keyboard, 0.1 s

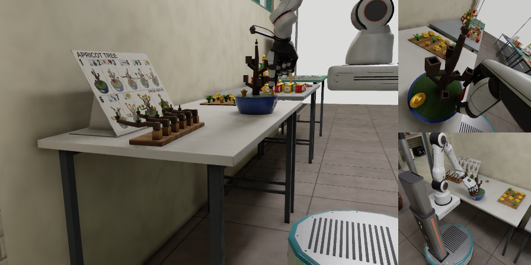R 314 73 1466, -14 99 10, 41 -4 91, 34, tips 20 28 177, 21 104 179, 9 63 92, -15 60 81, -32 59 73. Base. Camera 945, 0 19 98, 100 2 0

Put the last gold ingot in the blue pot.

> d1 r8 x2 middle 0 0 2 ring 0 0 -2 little 1 -2 0
